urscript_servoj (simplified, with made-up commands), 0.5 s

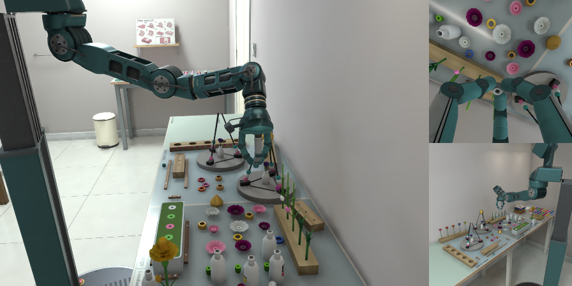R joints 36 64 38 -38 -88 -112, 528 -415 221, 0 0 -100, 32 95 0, 11, tips 0 -16 152, 8 5 153, -14 8 154. Torso joints 714. Base. Camera 115 -1187 620, 33 87 -36, 93 -36 -3
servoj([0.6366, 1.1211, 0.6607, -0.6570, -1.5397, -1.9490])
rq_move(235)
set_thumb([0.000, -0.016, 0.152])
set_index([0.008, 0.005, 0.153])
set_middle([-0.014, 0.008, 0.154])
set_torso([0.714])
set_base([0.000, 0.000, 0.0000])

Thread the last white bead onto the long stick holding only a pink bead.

servoj([0.6371, 1.1220, 0.6461, -0.6570, -1.5286, -1.9410])
rq_move(255)
set_thumb([0.000, -0.012, 0.151])
set_index([0.004, 0.002, 0.151])
set_middle([-0.009, 0.006, 0.152])
set_torso([0.758])
set_base([0.000, 0.000, 0.0001])
